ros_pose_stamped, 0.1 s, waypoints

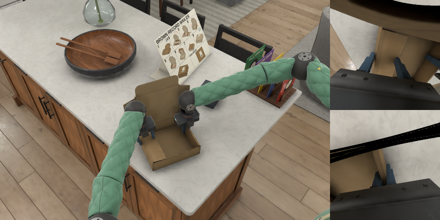R 825 10 934, 1 0 -100, -20 -98 0, 9. L 860 212 978, -4 -18 -98, -20 -96 18, 55. Base. Camera 141 614 2049, 56 -39 -73, -58 -82 0
right_pose: {position: {x: 0.8247, y: 0.0101, z: 0.9344}, orientation: {x: 0.995, y: -0.101, z: 0.004, w: 0.002}}
right_gripper: {position: 0.0089}
left_pose: {position: {x: 0.8600, y: 0.2122, z: 0.9785}, orientation: {x: 0.991, y: -0.102, z: -0.009, w: 0.090}}
left_gripper: {position: 0.0554}
base: {forward: 0.0000, left: 0.0000, turn_left: 0.000}

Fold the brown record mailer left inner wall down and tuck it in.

right_pose: {position: {x: 0.8249, y: 0.0113, z: 0.9328}, orientation: {x: 0.995, y: -0.101, z: 0.000, w: -0.006}}
right_gripper: {position: 0.0000}
left_pose: {position: {x: 0.8599, y: 0.2119, z: 0.9708}, orientation: {x: 0.994, y: -0.102, z: -0.003, w: 0.038}}
left_gripper: {position: 0.0505}
base: {forward: -0.0001, left: 0.0001, turn_left: 0.001}
